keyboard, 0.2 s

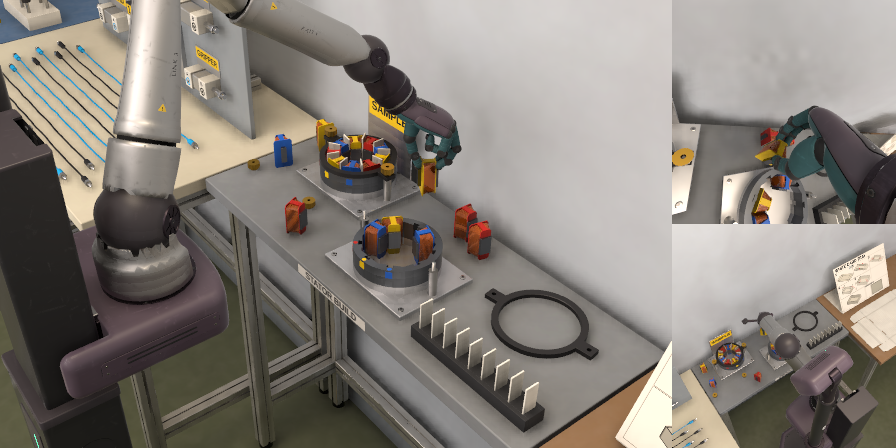R 146 791 1286, 0 100 0, 100 0 7, 20, tips 15 27 124, 24 63 125, 7 63 125, -10 41 58, -22 41 53. Base. Camera 1806, -1 58 81, 100 2 0

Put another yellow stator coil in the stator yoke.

> a28 s37 q9 x15 ring 0 1 -1 little 0 0 -1
